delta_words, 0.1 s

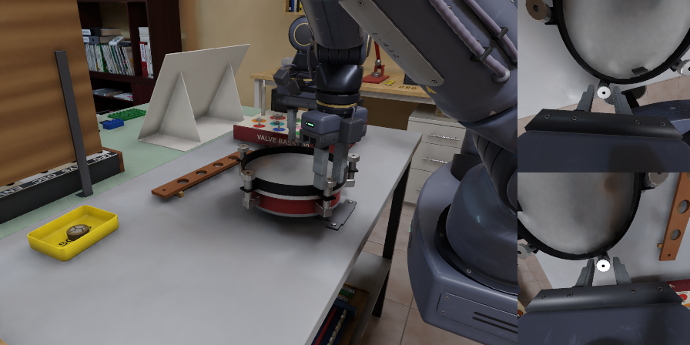R 100 263 807, 0 100 0, -84 0 55, 34. L 125 263 574, 0 100 0, 79 0 61, 34. Base. Camera 369, 0 40 91, 100 -1 0

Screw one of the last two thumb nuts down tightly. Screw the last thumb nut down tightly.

R down 1 ccw 29 L right 0 ccw 29 B500500500
